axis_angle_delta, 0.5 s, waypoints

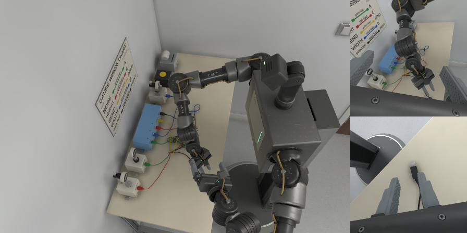R 346 55 918, -29 32 -90, 76 65 -1, 30. L 359 191 1330, 17 -92 -36, -91 0 -43, 110. Base. Camera 415 605 2345, 5 -53 -85, -100 4 -8

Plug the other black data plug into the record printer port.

right position: 0.1 1.2 -6.3; rotation: 0.77 0.42 0.47 3.4
left position: 0.0 -0.1 0.0
base: 0.0 0.0 0.0
